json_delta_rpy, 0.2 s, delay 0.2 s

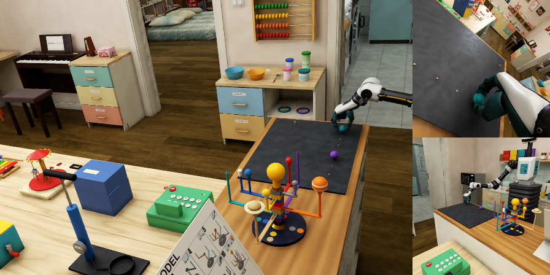R 523 -449 42, 0 0 -100, 100 0 0, 23, tips 15 28 124, 23 65 126, 6 66 125, -10 40 63, -21 39 57. Base. Camera 315 1189 894, 43 -77 -46, -90 -43 -13

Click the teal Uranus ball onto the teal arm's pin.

{"arm": {"position": {"x": 0.3, "y": -0.4, "z": 42.9}, "grip": 0.08, "ring": {"ring_x": 0.0, "ring_y": 0.0, "ring_z": -1.4}, "little": {"little_x": -0.6, "little_y": -0.1, "little_z": -1.2}}}
